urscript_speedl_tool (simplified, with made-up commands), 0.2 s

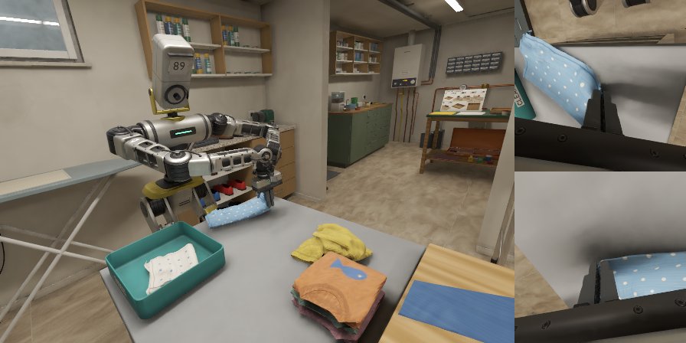R 20 418 850, 8 99 7, -85 11 -51, 4. L -21 418 948, -34 85 -40, 79 49 36, 3. Base. Camera 460, -2 31 95, 100 7 0

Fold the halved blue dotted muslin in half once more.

right: speedl(in_tool([0.012, -0.078, 0.011, 0.28, 0.15, 0.07]), a=5)
right: rq_move(243)
left: speedl(in_tool([-0.015, 0.074, -0.035, 0.01, 0.03, 0.06]), a=5)
left: rq_move(255)
set_base([0.000, 0.000, 0.00])
